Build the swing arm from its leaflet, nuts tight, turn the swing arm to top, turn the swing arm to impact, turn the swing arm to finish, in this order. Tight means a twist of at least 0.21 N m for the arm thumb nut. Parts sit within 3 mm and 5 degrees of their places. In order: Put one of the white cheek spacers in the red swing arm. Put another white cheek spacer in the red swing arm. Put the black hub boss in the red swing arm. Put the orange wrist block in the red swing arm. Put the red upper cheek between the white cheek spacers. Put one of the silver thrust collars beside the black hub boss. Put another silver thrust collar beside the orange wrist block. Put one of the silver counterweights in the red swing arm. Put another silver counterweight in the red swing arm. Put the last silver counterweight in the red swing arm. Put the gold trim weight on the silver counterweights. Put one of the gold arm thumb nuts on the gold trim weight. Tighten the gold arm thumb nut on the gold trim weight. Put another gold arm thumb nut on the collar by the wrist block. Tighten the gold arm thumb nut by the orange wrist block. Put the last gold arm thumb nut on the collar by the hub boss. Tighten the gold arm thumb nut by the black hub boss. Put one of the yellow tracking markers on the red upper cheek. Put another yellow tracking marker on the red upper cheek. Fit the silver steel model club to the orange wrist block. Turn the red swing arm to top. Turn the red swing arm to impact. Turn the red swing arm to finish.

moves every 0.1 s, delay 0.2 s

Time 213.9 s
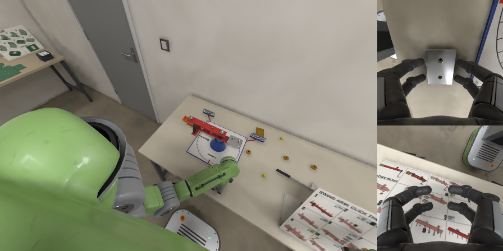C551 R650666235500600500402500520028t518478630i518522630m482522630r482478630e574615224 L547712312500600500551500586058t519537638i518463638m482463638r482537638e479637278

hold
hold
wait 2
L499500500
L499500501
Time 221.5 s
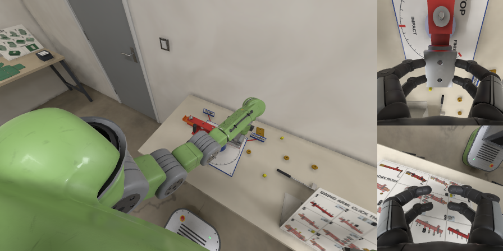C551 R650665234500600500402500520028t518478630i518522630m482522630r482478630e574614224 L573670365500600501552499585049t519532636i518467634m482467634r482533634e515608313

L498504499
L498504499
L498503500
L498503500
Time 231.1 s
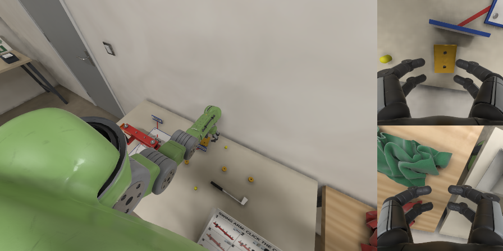C551 R666666196500600500402500521028t518478630i518522630m482522630r482478630e590609212 L535702385500600500407500537056t518536637i518464636m482464637r482536637e496616322

L494509500
R499499500 L490519501500499500500
L489524501500498500500
L493522502
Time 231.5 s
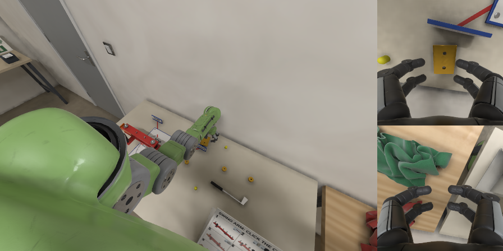C551 R666666196500600500402500521028t518478630i518522630m482522630r482478630e590609212 L534704385500600500407500537056t518536637i518464636m482464637r482536637e496617322

L496519500
L499513499
L499506499
hold
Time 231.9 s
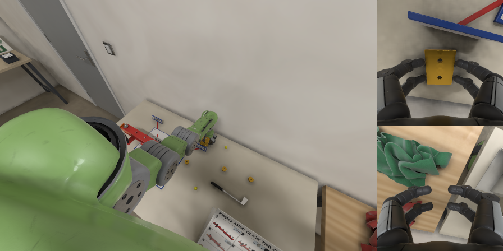C551 R666665196500600500402500521028t518478630i518522630m482522630r482478630e590609212 L532713386500600500406500535056t518536637i518464636m482464637r482536637e497614326

L498504498i500499500m500499500
Lt501500500
hold
Lt500498498i500503496m500502496r500498496
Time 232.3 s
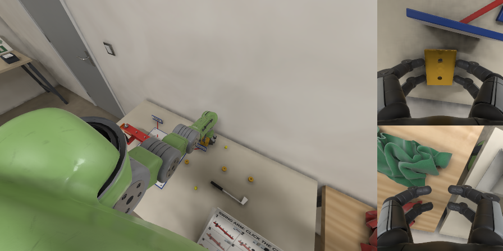C551 R666666197500600500402500521028t518478630i518522630m482522630r482478630e591609213 L532713386500600500406500535056t518536636i518464636m482464636r482536636e498614328

Lt500492495i500508495m500508495r500492495
Lt500488495i500512495m500512495r500488495
L499502498t500496501i500506500m500506500r500495500
Lt500490499i500518496m500518496r500483496
Lt500482495i500529489m500529489r500472489
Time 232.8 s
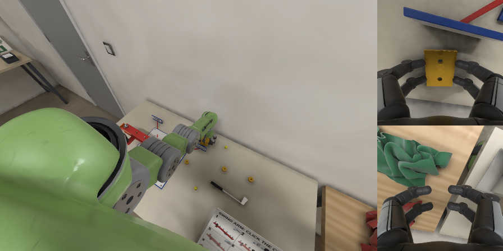C551 R666665196500600500402500521028t518478630i518522630m482522630r482478630e590609212 L532714386500600500406500535051t519533633i518466633m482466633r482533633e498614327

Lt500478493i500532486m500532486r500468486
Lt500478492i500530486m500530486
Lt500480493r500470487
hold
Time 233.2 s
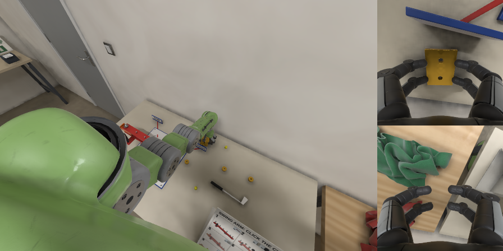C551 R666666197500600500402500521028t518478630i518522630m482522630r482478630e591609213 L532713387500600501406500535047t519532634i518469633m482469633r482532633e498613328

hold
L498494497
L498482497
L498469499
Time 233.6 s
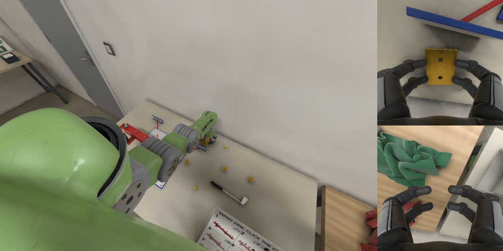C551 R666666197500600500402500521028t518478630i518522630m482522630r482478630e591609213 L532713387500600501406500535047t519532634i518469633m482469633r482532633e498613328

L499463500500500499500
L498467498r500470485
L499474499
L499486500
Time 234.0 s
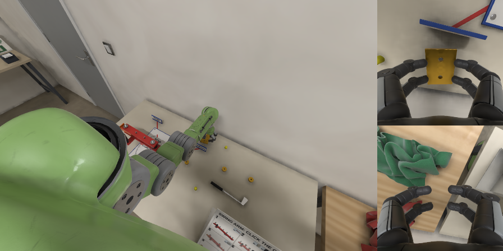C551 R666665196500600500402500521028t518478630i518522630m482522630r482478630e590609212 L532702385500600500406500535047t519532635i518469633m482469633r482532634e494617321

L500494501
hold
hold
hold
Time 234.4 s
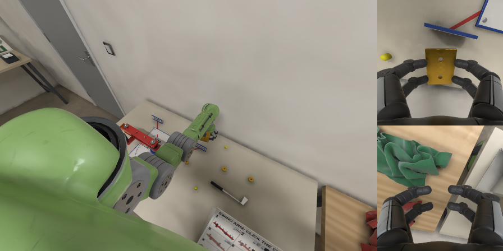C551 R666665196500600500402500521028t518478630i518522630m482522630r482478630e590609212 L532698385500600500406500535047t519532635i518469633m482469633r482532634e494617320

hold
B497497500
B488488500
B477477500
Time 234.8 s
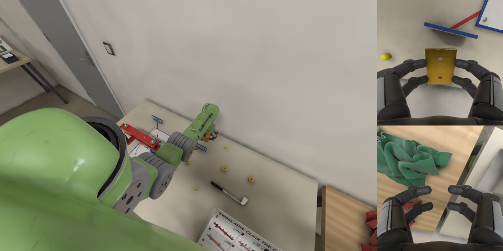C551 R666665196500600500402500521028t518478630i518522630m482522630r482478630e591609212 L532698385500600500406500535047t519532635i518469633m482469633r482532634e494617320

B467468500
B463464500
B465465500
B473473500
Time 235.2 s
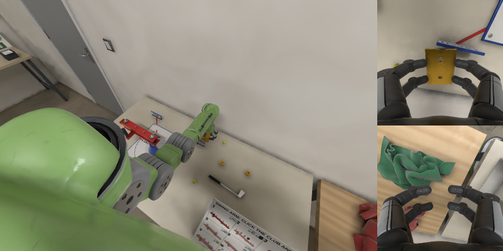C551 R666665194500600500402500521028t518478630i518522630m482522630r482478630e590609212 L532698383501600499406501535047t519532635i518469633m482469633r482532634e493617319

B484485500
hold
Lr500469484
hold
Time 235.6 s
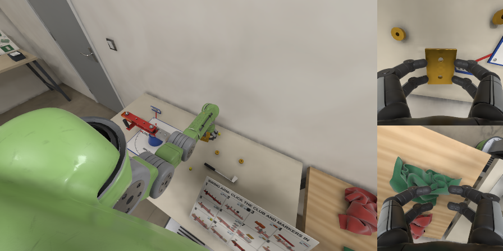C550 R665666199500600501402500521028t518478630i518522630m482522630r482478630e588610217 L530697388500600501406500535047t519532635i518469633m482469633r482532634e492617325

hold
hold
hold
hold
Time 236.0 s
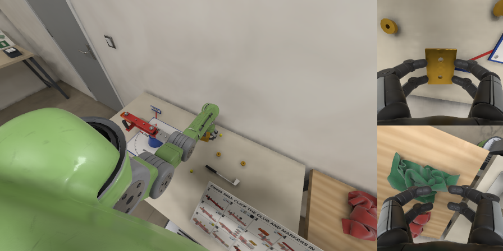C551 R666665195500600499402500521028t518478630i518522630m482522630r482478630e591609210 L532698384501600499406501535047t519532635i518469633m482469633r482532634e495617318

hold
hold
hold
L487492499500494500500
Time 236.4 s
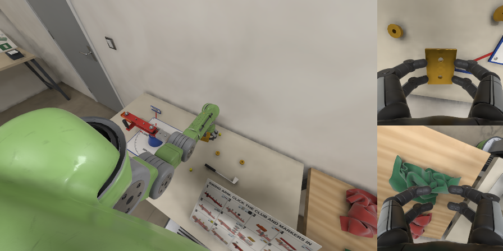C551 R666666197500600500402500521028t518478630i518522630m482522630r482478630e590609213 L531697386500600500406500535047t519532635i518469633m482469633r482532634e493617321

L474483495500486500500
L459475492500479500500
L450470493500474500500
L445469494500472500500m500528488r500469483
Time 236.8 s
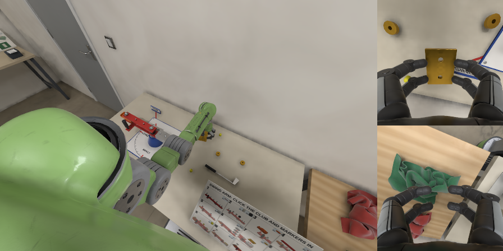C551 R666665196500600500402500521028t518478630i518522630m482522630r482478630e590609212 L523692384500600500402500519047t519532635i518469633m482469633r482532634e488619315

L444469495499471500500
R499499501 L444470495499471500500
L445470495499470500500
L445470494499470501500
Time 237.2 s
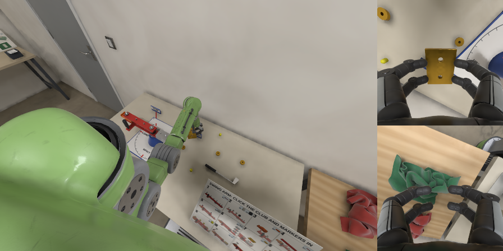C551 R666665196500600500402500521028t518478630i518522630m482522630r482478630e591609212 L501680382501600501402501479047t519532635i518469633m482469633r482532634e477619308

L444470493499470501500
L442472493499470501500
L442476493499470500500
L447482494499473500500
